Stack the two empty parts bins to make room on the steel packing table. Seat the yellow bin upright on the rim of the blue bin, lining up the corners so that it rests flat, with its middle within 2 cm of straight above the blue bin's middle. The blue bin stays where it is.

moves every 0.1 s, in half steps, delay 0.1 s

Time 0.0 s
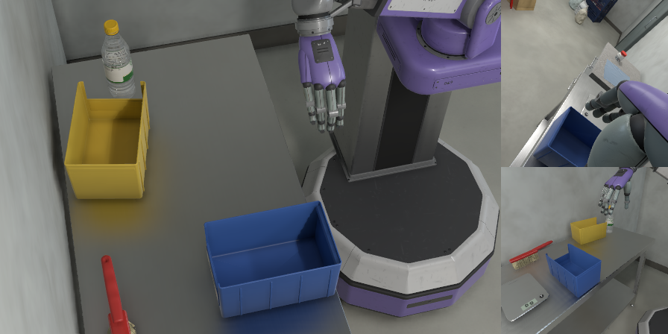C552 R533776500500600500524500403094t515490622i521603619m504605623r487605619l472601598e540739539

hold
R494502504494508502500t500504500i500497501m500496500r500496500l500498501
R482506508484518508500t500507500i500494502m500493500r500493500l500495503
R460514513484528510500t500510500i500491503m500490500r500490500l500493504
R430520514490534510500t500511500i500490503m500489500r500490500l500494503
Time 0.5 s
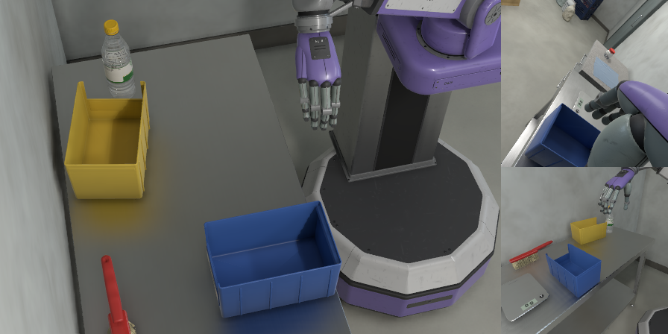C552 R530777501496600493515494401090t515495622i521599620m504600623r488600620l472598600e541741543

R412524514496536510500t500511500i500489502m500489500r500489500l501493503
R406526516498538510500t500511500i500489501m500489500r500489500l501492503
R406526518498538510500t500510500i500489501m500489500r500489500l501491503
R408524518498538512500t500507500i500490500m500488500r500489500l500490503
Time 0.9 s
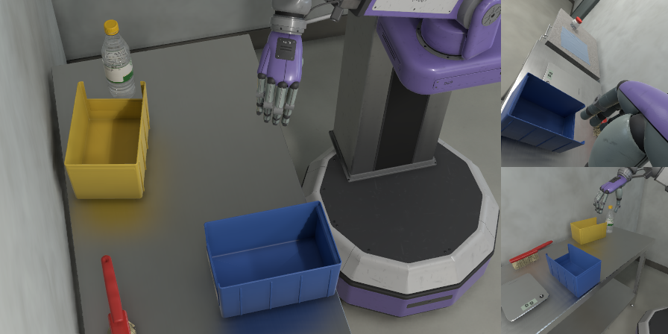C552 R511783504488599492488491401063t515508622i521586623m504587623r488587620l472589604e536746548

R408526520500538512500t500506500i500489500m500488500r500489500l500491502
R408526520500538512500t500505500i500491500m500495500r500495500l500491502
R411526522500538512500t500506500i500496500m500495500r500495500l500497501
R415524526502538512500t500507500i500497500r500497500l500498500
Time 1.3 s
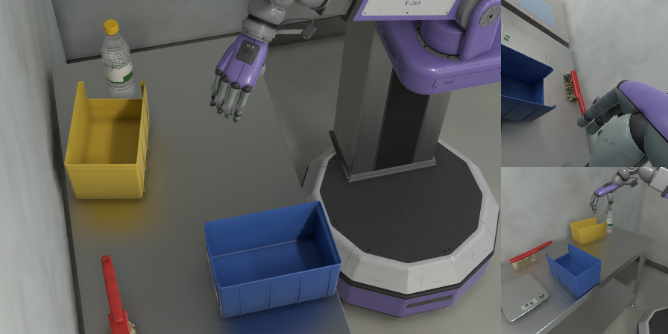C552 R490789509479598496462488408044t515516622i521574623m504575623r488576620l472578607e529751549

R417524528502538510500t500501499i500496499l500497500
R417524528502538510500t501515495i499488498m500493498
R419526530504538512500t500498500i499500500m500499500
R425526532504538512500t500500501i500503501
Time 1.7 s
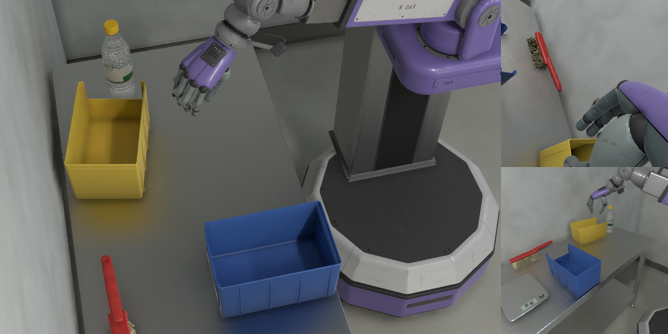C552 R474794514474597503441487420034t515522621i521569622m504571623r488573620l472575607e521757548

R429524532504536510500t500505500i500501500m500500501
R429524532506536510500t500500501i501503500m500502500
R431526534506538510500m500501500
R437530534506538508500
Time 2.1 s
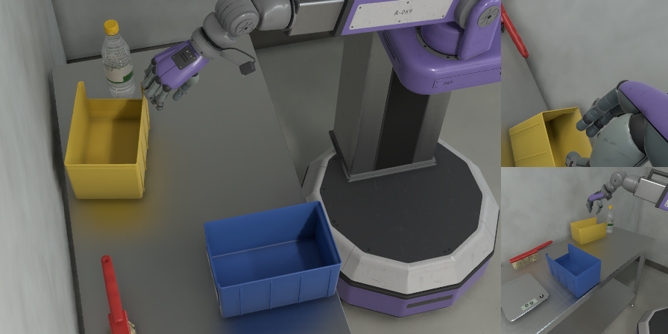C552 R456800522470594515421484441030t515526621i521570622m504571623r488573620l472575607e513762546

R441536533508538508500
R445544531508538508500
R457550525508536508500
R470554521508534506500
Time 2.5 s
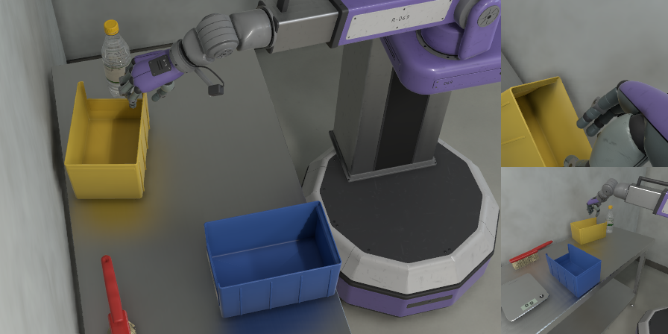C552 R443809530472592528408482465034t515523622i521572623m504572623r488573620l472575607e505770541

R484554514508528506500
R496550508506522504500
R504534502504514502500
hold
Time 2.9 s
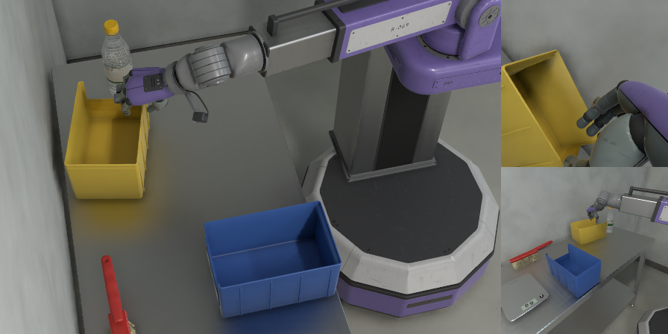C552 R440820533475590537404481482034t515523622i521572623m504572623r488573620l472575607e501781536

R502502500
hold
Rt500501500i500502500r500499500l500496501
R502512500t500504500i500499500m500496500r500496500
R502534502i500497500r500495500l500496500
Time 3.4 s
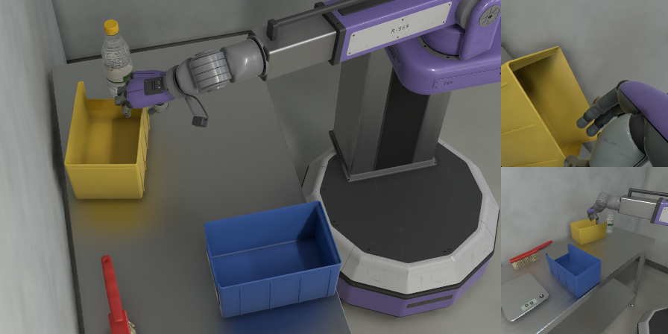C552 R440821533475589538403481483034t515523622i521573623m504572623r488573620l472573608e501782535

R500550502t500505500i500493500m500495500r500494500l500497500
R500558500t500505500i500491500m500495500r500494500
R502556500t500505500i500492500m500495500r500494500l500495500
R502548500t500505500i500497500m500495500
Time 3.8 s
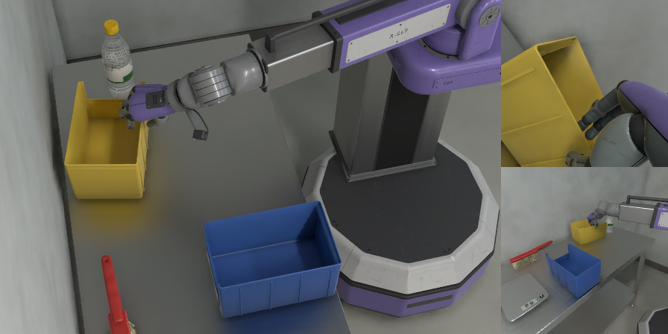C552 R440833533475589538403481483022t515529622i521565623m504566623r488565620l472569608e501791535

R502538500t500502499m500499500l500496500
R502528500t501510497i499496499m500497499
R502516500t500501500i500498500m500499500
R502506500t500505498i500497499m500498499
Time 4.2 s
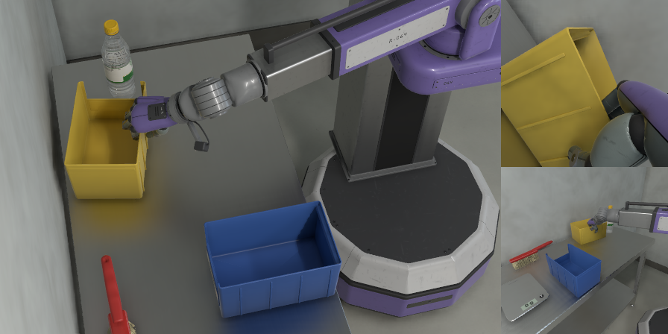C552 R440841533475589538403481483011t516536621i521561622m504562623r488562620l472565608e501798535

Rt500509497i500494499m500497499
Rt499499501i500501500m500499500r500497500l500497500
Rt499499502i500501500m500497501r500494500l500494500
Rt499493502i500505501r500494500
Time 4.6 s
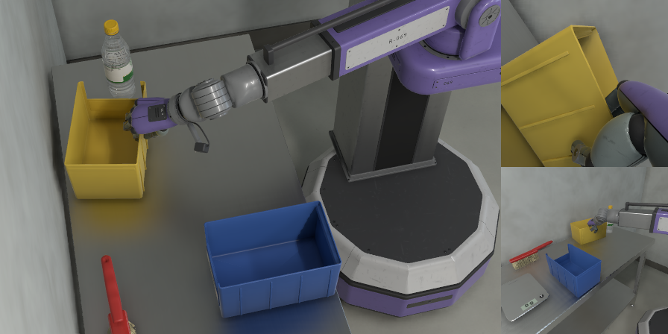C552 R440841533476589538403481483006t515539620i521559622m504560622r488561620l472563608e501799535

Rm500496501r500494500l501494499
Rm500495500r500494500l501494499
Ri500501500m500494500
Rt501510497i500494499m500497499r500500499l500503500
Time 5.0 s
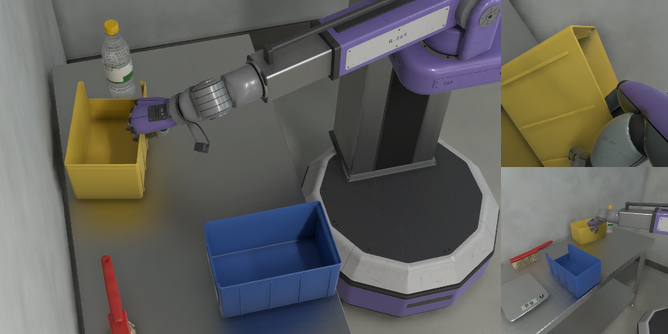C552 R440841533475589538403481483011t515534622i521563623m504555623r487554620l472556607e501799535

Rt504527488i499485496m500494496r500501499l500502500
Rt506538477i499477492m501490493
Rt506535477i499480492m501488492r500499500l500502500
Rt506534478i499481492m501485493r500497499
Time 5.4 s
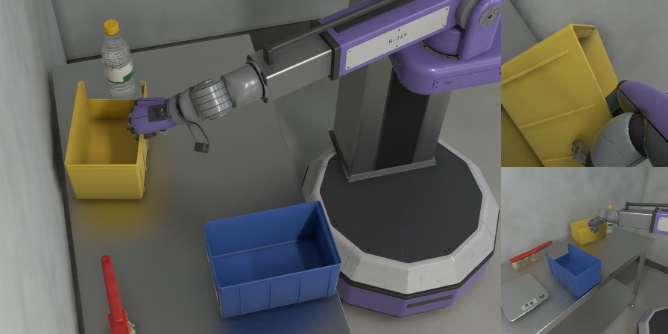C552 R440841534476589538403481483000t516543619i522555621m504554622r487554619l472557607e501799535

Rm501484492r501492496
Ri499481492r502491496l500502500
R502498500
Rt505534477r501493497
hold
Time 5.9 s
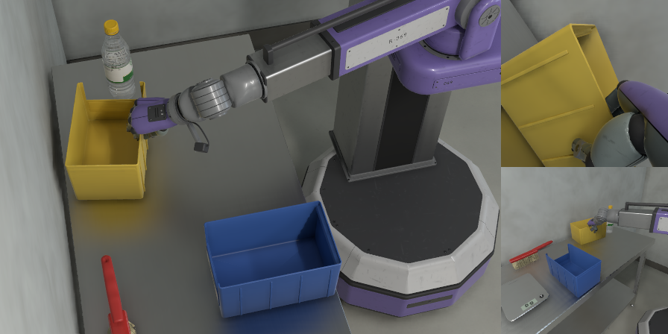C552 R440841534476589538403481483000t516543619i521555621m506553623r488553619l472560607e501799535

Rl500502500
R502498498
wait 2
R502492500
R504472500
R504448500500500504500
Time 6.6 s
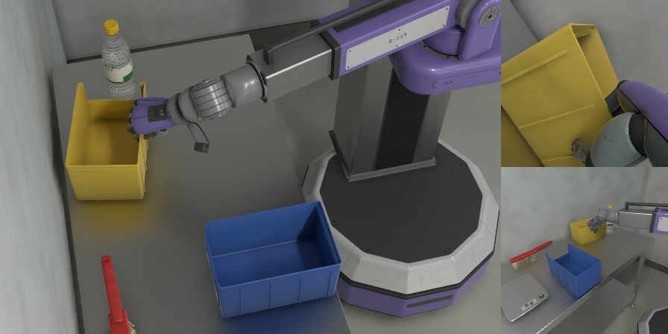C552 R440841533476589538403481483000t516543620i522555621m506553623r487553619l472562607e501799535

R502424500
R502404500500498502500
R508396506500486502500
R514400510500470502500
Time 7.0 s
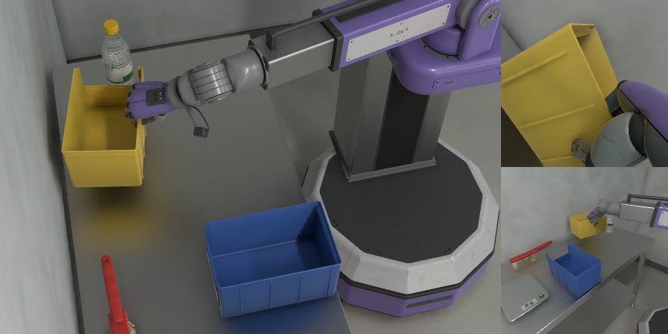C552 R440826533475589538403481482000t516543620i522555621m506553623r487553619l472562607e501786535

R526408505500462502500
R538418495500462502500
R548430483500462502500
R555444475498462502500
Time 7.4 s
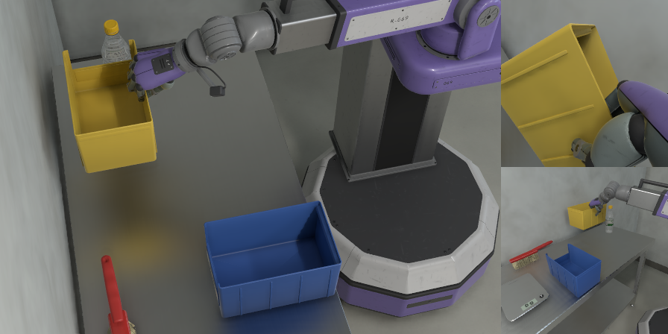C552 R445807534467589531411481459000t516542620i522555621m506553623r487553619l472562607e507771544

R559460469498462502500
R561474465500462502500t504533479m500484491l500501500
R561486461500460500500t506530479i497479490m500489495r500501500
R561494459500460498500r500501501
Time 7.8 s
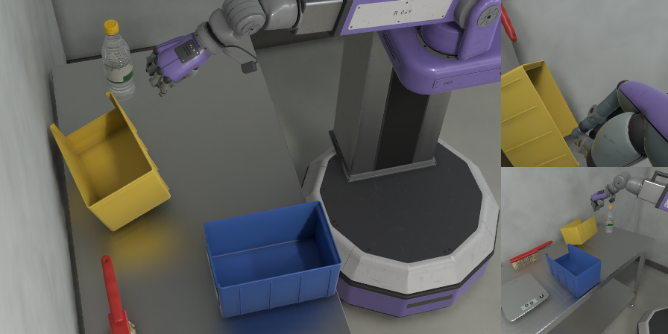C552 R457797527458589520427480435000t516550617i523555621m505549621r488547616l472562607e518764549

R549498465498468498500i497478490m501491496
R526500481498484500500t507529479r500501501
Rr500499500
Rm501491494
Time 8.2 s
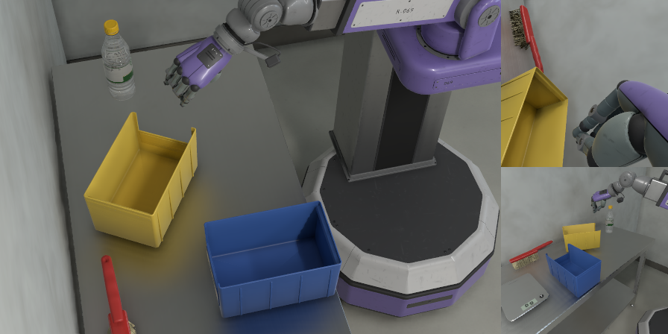C552 R466796520455589511442480421000t515552617i522556622m504548621r488548617l472563607e524763550

R502498500500500500500t505525482i498478490m500492495r500499500
R502498500t503517488i499483493m500495497r500501501l500501500
Rt502511493i499488496m500497499r500502501
R490502496498506494500t501505496i498492498m499501500r499505501l500502501
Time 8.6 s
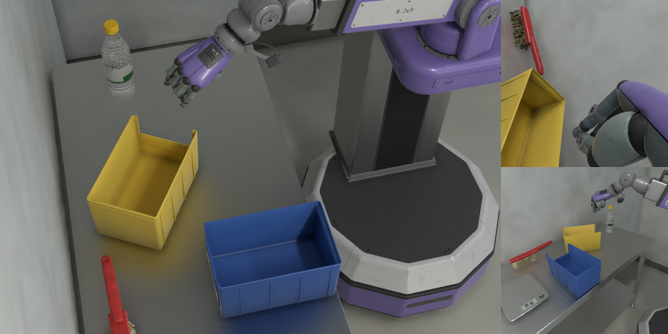C552 R466796520455589510443480421000t516552617i523556622m504548621r488547617l472563607e524763550

R476504495498514486500t499487502i497505502m499510502r499511502l501503501
R464504491496522480500t499472504i500515502m499518502r499520502l501506500
R460506489493526478500t498469504i501517502m500522502r500517501l500509500
R456506489491528476500t499477503i499515501r501509499
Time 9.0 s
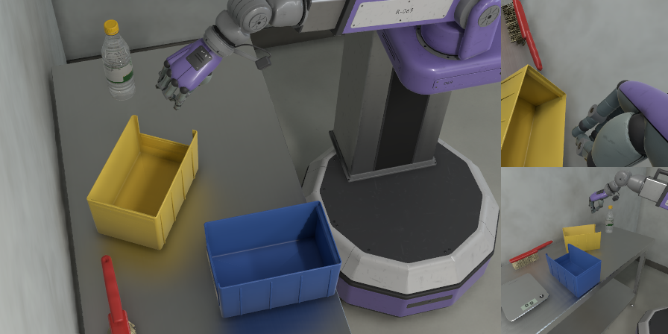C552 R462797519464593512434484427000t515543618i523559622m503556623r487559620l473567608e517761547

R454506489491528476500t500490502m501509500r500507499
R454506491489528476500i498502500
R456508491487528478500t501500501
R456508493487528478500t501501500
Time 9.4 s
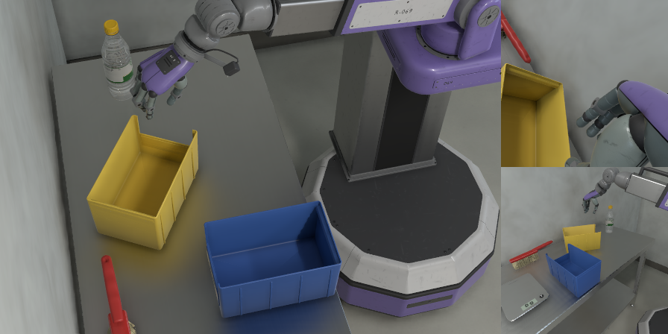C552 R454799517482598512419492441037t514521621i522574623m503571623r488570619l472574608e503758541

R456508493485528478500i500499500
R456510491484526480500
R458510491484526482500t501501500i499499499
R458514493482528482500
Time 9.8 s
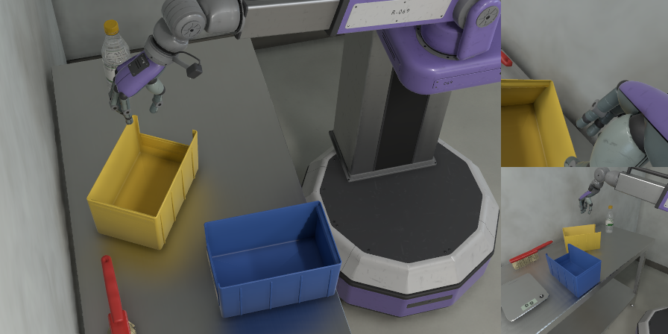C552 R443802514502600501408503462036t514522621i522573624m503573623r487573619l472574608e488757538

R460516495482528482500
R462520495480528482500m501500500
R466522495480528484500
R468526497480528486500
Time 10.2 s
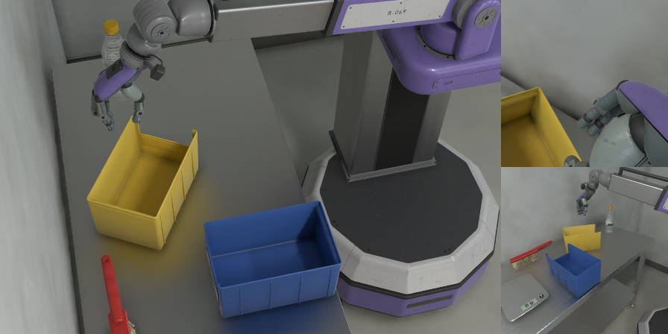C552 R435805513514598488403511479035t515523621i521572623m503573623r487573619l472574608e476759538

R472532499478526489500
R480534498478526489500
R486534500480524490500
R492530500484520494500
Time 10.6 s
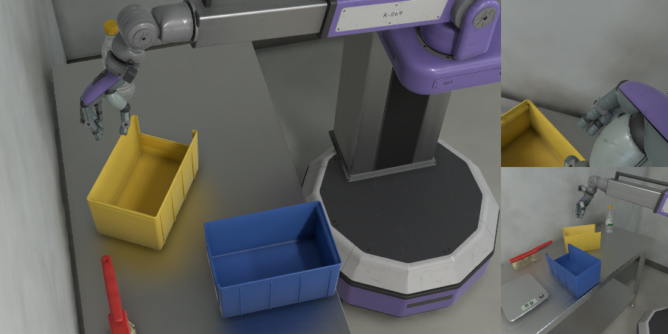C552 R428812511520593469402520497035t515523621i521572623m504573623r487573619l472574608e469766541

R498526502486516496500
R502518500492510498500
R502506500
R502498500500500500500
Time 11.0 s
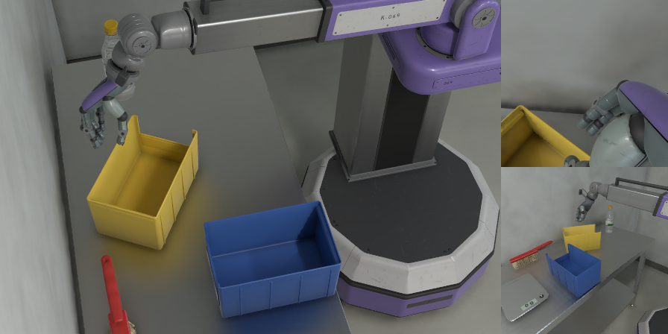C552 R427819511519587455404525508035t515523621i521572623m504573623r487573619l472574608e468773543

hold
hold
hold
R502524498t500501500i500499500m500496499r500498500l500499500
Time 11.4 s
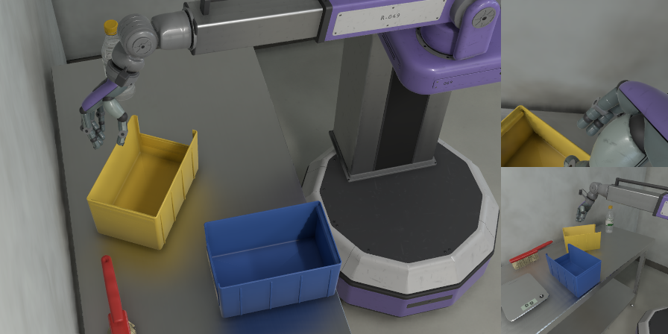C552 R427819511519587455404525508035t515523621i521572623m504573623r487573619l472574608e468773543

R504554498t500505500i500495500m500494499r500496500l500496500
R504570500t500508501i500492500m500494500
R502572500t500510500i500495500m500495500r500496500l500495500
R502568500t500503500i500495500m500496500r500496500l500494500
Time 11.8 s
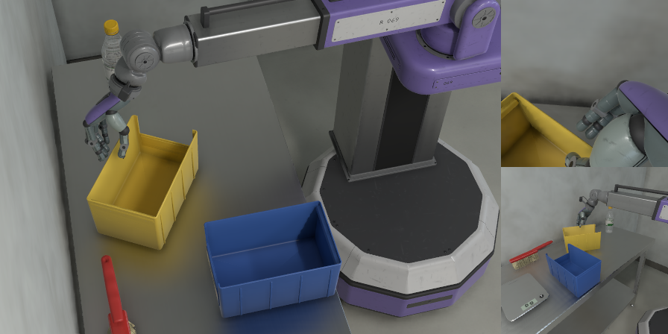C552 R427831511519587455404526508024t515528622i521567623m504567623r487569619l472571608e468781543

R502558500t500504500i500496500m500495500r500496500l500494500
R502542500t500504499i500497500m500499500r500495500
R502530500t502517494i500491498m500496498
R502514500t500501500i500499500m500499500r500499500
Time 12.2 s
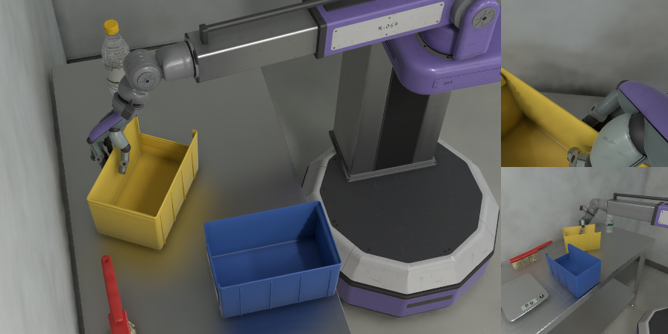C552 R427842511519587455404526508014t515534621i521562623m504563623r487564619l472565608e468793543

Rt500505498i500496499m500497499r500499500
Rt501510496i500494498m500496499r500494500l500495500
Rt502517492i500489497m500494498l500494500
Rt504526485i499483494m500491497
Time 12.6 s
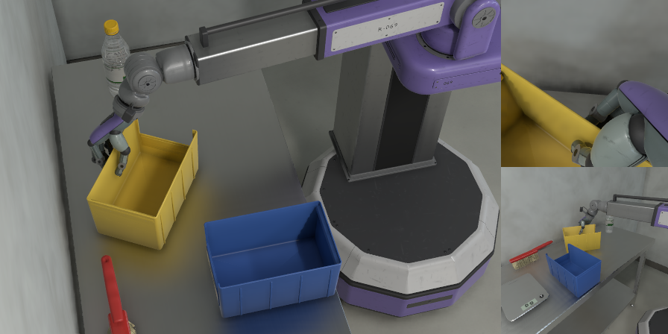C552 R427844511519587455404525508002t516541619i521558622m504559621r487560619l472562608e468794543

Rt505530480i499479491m500491496
Rt505531480i499477490m500490496r500499500
Rt505531480i500477490m501490496r500497500l500497500
hold
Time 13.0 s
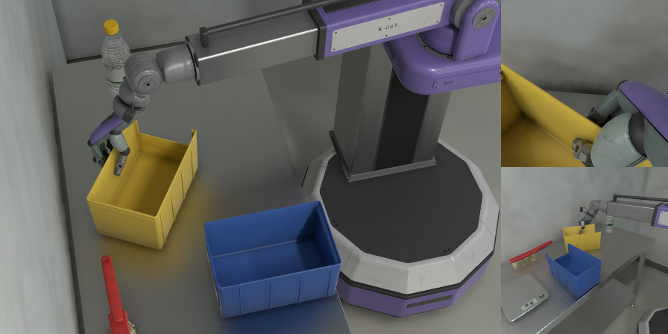C552 R427844511519587455404525508000t516543619i521557622m503556621r487557619l472558608e468794543

Rt505532478i498476489m501489495r500496500l500497499
R502494500t505533478r501493498l500498500
R502476500
R504450500
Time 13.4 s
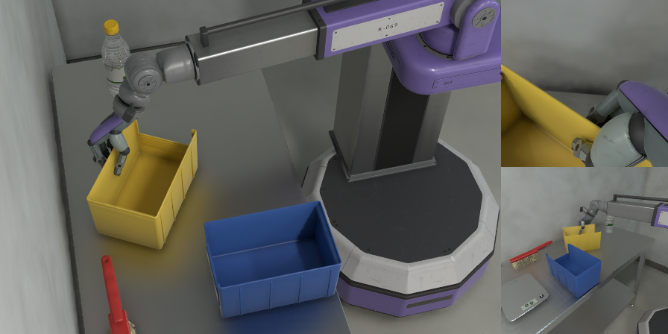C552 R427843511519587455404525508000t516543619i522557622m504556621r487554619l472555607e468794543

R504424502
R504406502
R510396504498512498500
R520394506498526498500
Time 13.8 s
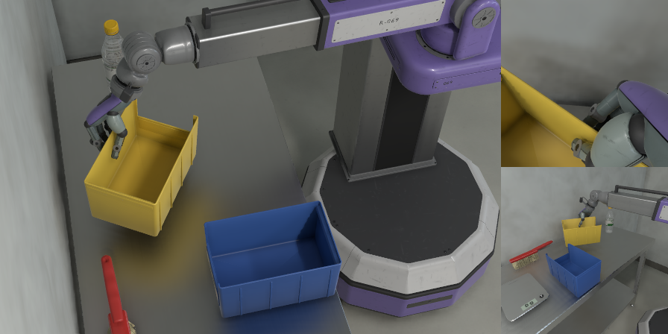C552 R427827511518587455404525509000t516543619i522557621m503556621r487554619l472555607e469782543

R542400497500532500500
R560410485500534500500
R577428470500534498500
R589444462498534498500
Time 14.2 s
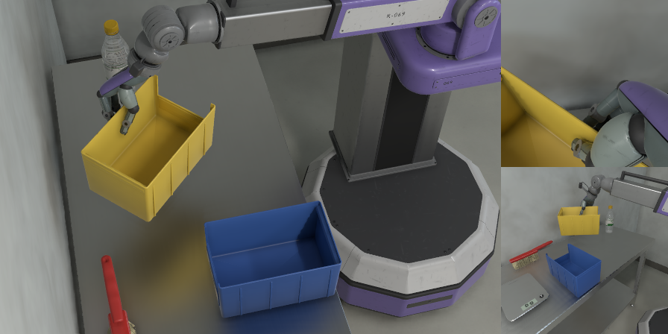C552 R436806510506587452408524532000t516543619i522557622m503556621r487554619l472555607e481764539

R597462456498532498500
R601474454500532498500
R603484450500534498500
R603492450498534498500
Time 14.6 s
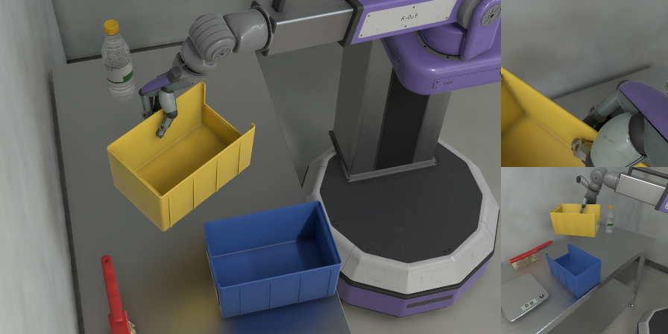C552 R457799500494587452419524554000t516543619i522557621m503556621r487554619l472555607e502757527

R601498450498532498500
R601498448500530498500
R599498450500530498500
R595500450498530498500
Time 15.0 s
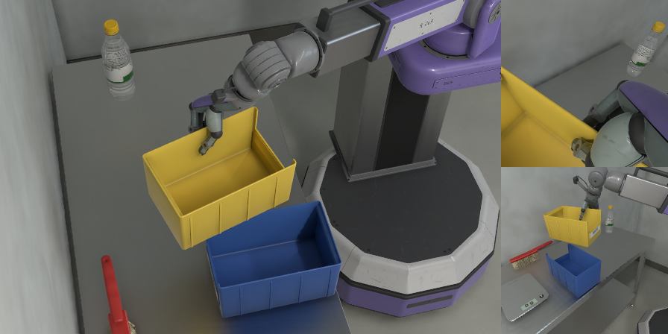C552 R478799489482587454435524572000t516543619i522557621m503556621r487554619l472555607e523757513

R587502454498526498500t504534477m501488494
R577504460500522498500
R565506466500520498500
R553510471498516498500
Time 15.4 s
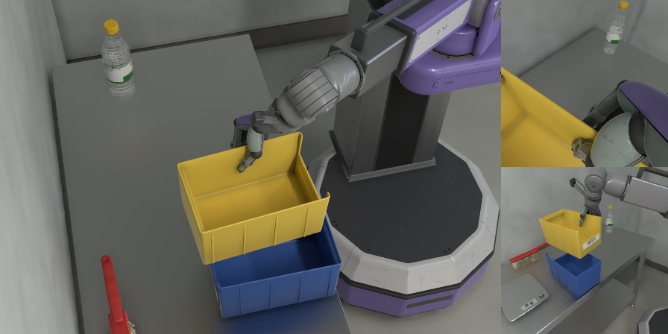C552 R494799481475587458448524582000t516543619i522557621m503555621r487554619l472555607e539758500

R539516477498510498500
R526518485498506498500
R512510494
hold
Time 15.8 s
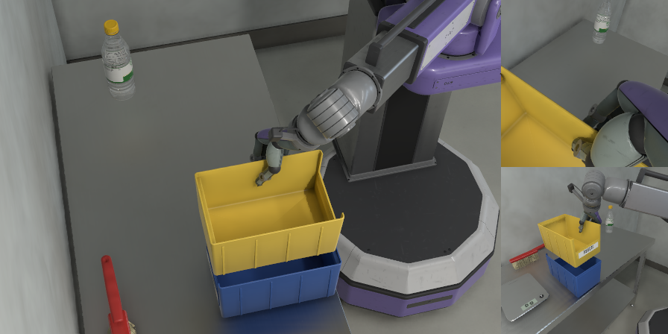C552 R503803476471587461456525586000t516543619i522557621m502555621r487554619l472555607e545760493

R502496502
hold
hold
Ri498476489m503487494r501494497
hold
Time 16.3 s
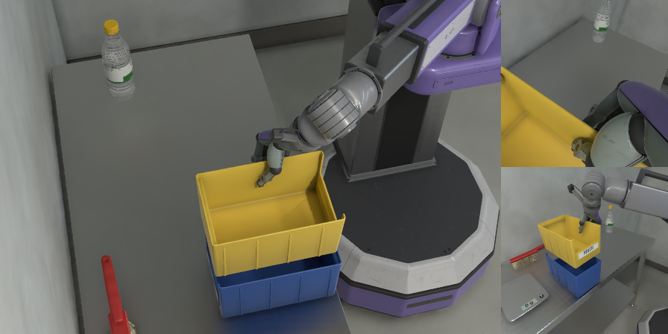C552 R503803476472587460456525586000t516543619i522557621m502555621r487554619l472555607e546761493

R500496504
Rm499490495r501495498
hold
hold
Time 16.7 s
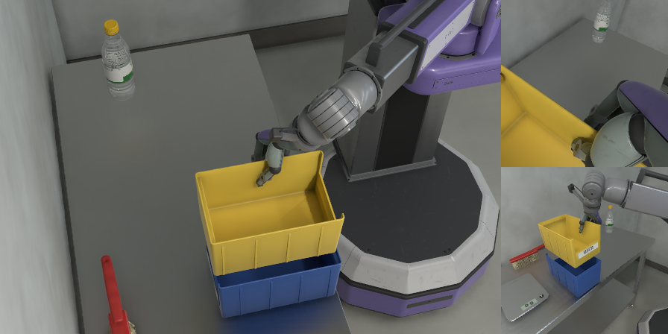C552 R503803476472587460456525586000t516543619i520556621m506555622r487553619l472555607e546761493

R502508498494502500500
R504520496492502498500i499477490m499489494
R504524498494502498500
R504522500494502498500
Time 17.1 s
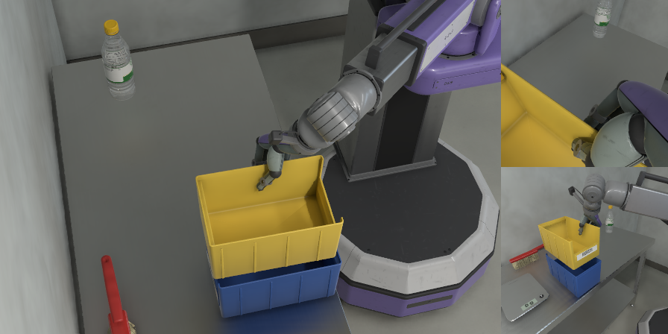C552 R503807475472586458457528586000t516543619i521557622m504555622r488553619l472555607e546763494

R504520498494502500500m502487493
R502516500
R502512502
R500508502m498489495
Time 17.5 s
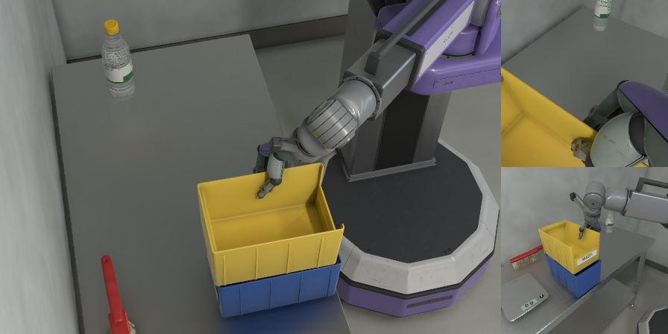C552 R503811475471585457458529586000t517543620i522556621m507555621r488553619l472555607e546767494

hold
hold
Rm501488493
hold
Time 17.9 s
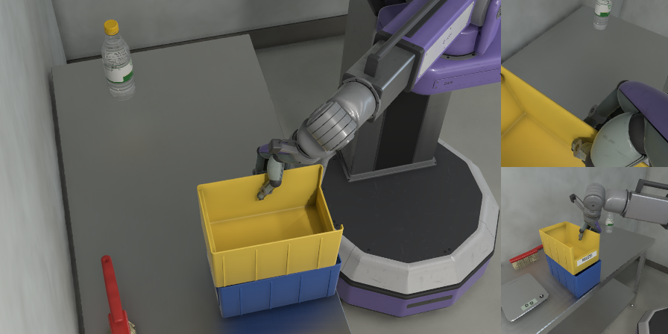C552 R503812475471585457458530586000t516543620i522556621m503555621r488553619l472555607e546768494

R502500500t502527485i498482493m502490495r501496498
Rt500510496i499494498m500497499r500499500
R502500502t500499500i501500500m499500500r500501500
Ri501501500m499501500l500501500
Rt500500499m499501500r500501500l500502500
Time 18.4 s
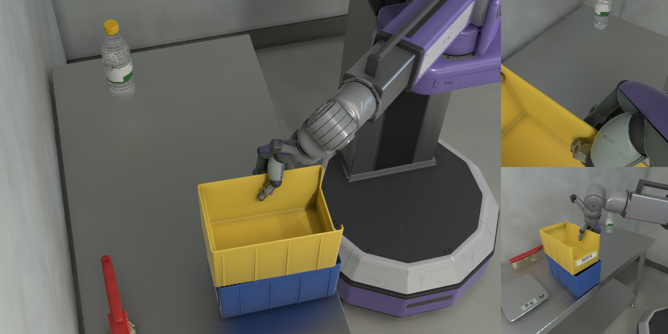C552 R503813475471585456458530586002t516541620i522558622m503556622r488554619l472555607e546768494

Rt500500499i500501500m499501500r500502500
Rt500498499i500503501m499503500r500504500l500504500
Rt499492500i499507501m500508500r500508500l500508500
R500494500t499487501i499509501m501511500r500508500l500513500
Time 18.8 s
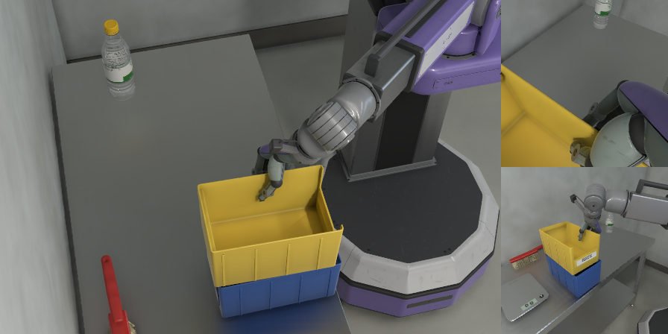C552 R503813475471585456458530586006t516539620i522560622m502558622r488557619l472558608e546768494

R500472500t499486502i499510500m501512501r500509500l500510500
R500444500t499487502i500510500m501512501r500510500l501511500
R500418502t500489502i500510500m501512501r500511500l501510500
R502402502t500493501i500507500m501507500r500511500l501508499
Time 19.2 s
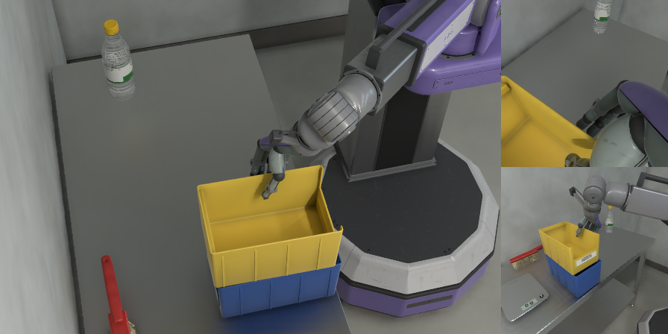C552 R503804475471585456458530586035t515523622i521572623m504573623r488569619l472572608e546763494

R506402506t500496500l500506499
R510406512
R519424522
R523444525
